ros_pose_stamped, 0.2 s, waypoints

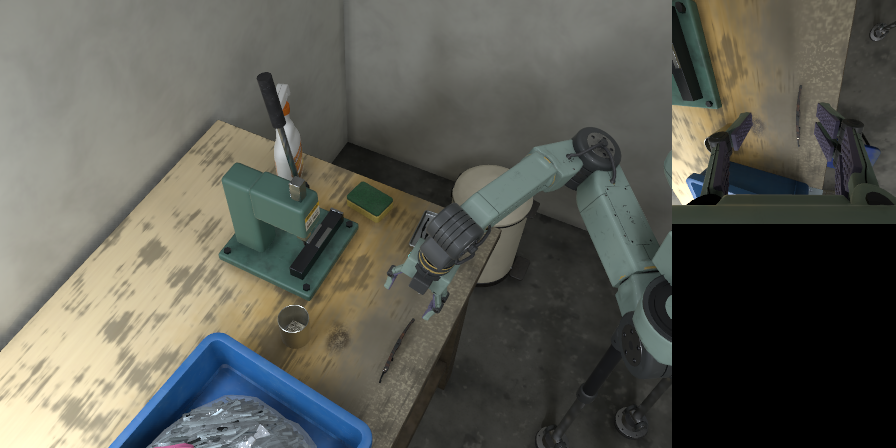R 561 -262 129, 19 -17 -97, -67 70 -25, 80. Camera 841 346 1212, -14 -60 -79, -96 27 -4
pose: {position: {x: 0.5609, y: -0.2619, z: 0.1294}, orientation: {x: -0.370, y: 0.920, z: -0.115, w: 0.055}}
gripper: {position: 0.0796}

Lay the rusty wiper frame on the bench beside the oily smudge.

pose: {position: {x: 0.5614, y: -0.2623, z: 0.1494}, orientation: {x: -0.365, y: 0.918, z: -0.144, w: 0.062}}
gripper: {position: 0.0799}
